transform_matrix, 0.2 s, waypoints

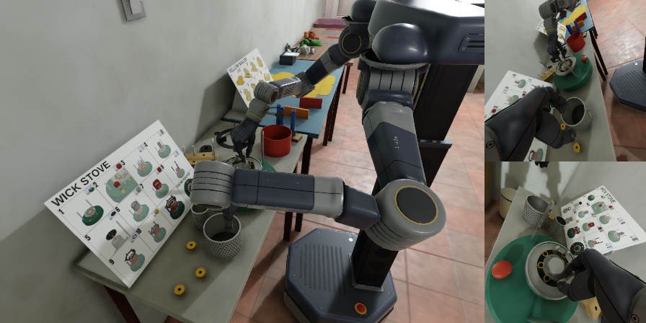R 439 27 123, 1 0 -100, 66 75 1, 0, tips 15 38 124, 16 57 125, 7 45 63, -10 42 56, -22 42 51. L 404 400 203, 0 0 -100, -25 97 0, 39, tips 15 -20 124, 23 -73 126, 6 -74 126, -10 -40 65, -21 -39 60. Base. Camera 265 828 700, 18 -78 -59, -98 -20 -4
right matrix: -0.752 0.660 0.006 0.439 0.660 0.752 0.003 0.027 -0.002 0.006 -1.000 0.123; gripper: 0.000; thumb: 0.015 0.038 0.124; index: 0.016 0.057 0.125; middle: 0.007 0.045 0.063; ring: -0.010 0.042 0.056; little: -0.022 0.042 0.051
left matrix: -0.967 -0.254 0.004 0.404 -0.254 0.967 -0.001 0.400 -0.004 -0.002 -1.000 0.203; gripper: 0.039; thumb: 0.015 -0.020 0.124; index: 0.023 -0.073 0.126; middle: 0.006 -0.074 0.126; ring: -0.010 -0.040 0.065; little: -0.021 -0.039 0.060
base: 0.000 0.000 0.000

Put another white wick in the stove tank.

right matrix: -0.751 0.660 0.004 0.440 0.660 0.751 0.001 0.026 -0.003 0.004 -1.000 0.140; gripper: 0.007; thumb: 0.015 0.031 0.124; index: 0.016 0.063 0.125; ring: -0.011 0.042 0.057; little: -0.021 0.041 0.051
left matrix: -0.968 -0.252 0.004 0.405 -0.252 0.968 -0.001 0.401 -0.004 -0.001 -1.000 0.203; gripper: 0.040; thumb: 0.014 -0.020 0.124
base: 0.000 -0.001 0.000
